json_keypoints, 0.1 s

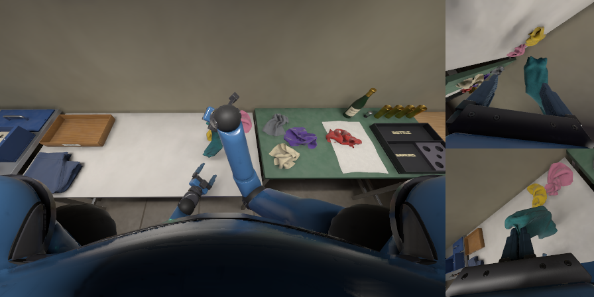R 515 45 472, 63 25 -73, -18 -87 -46, 7. L 400 81 170, 88 -39 -25, 46 64 61, 88. Base. Head 0 60. Camera 97 0 950, 50 0 -87, 0 -100 0
{"right": {"points": [438.9, 14.1, 560.2, 517.1, 56.5, 478.6, 512.2, 32.7, 466.1]}, "left": {"points": [293.9, 128.0, 199.8, 424.9, 115.4, 202.6, 375.1, 46.0, 136.6]}, "base": [0.0, 0.0, 0.000], "head": [0.001, 1.048]}

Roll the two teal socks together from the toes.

{"right": {"points": [442.3, 2.8, 553.7, 518.1, 49.2, 471.9, 515.0, 24.9, 459.9]}, "left": {"points": [292.7, 127.0, 197.5, 423.6, 113.4, 199.3, 372.8, 44.4, 133.7]}, "base": [0.0, -0.1, 0.000]}
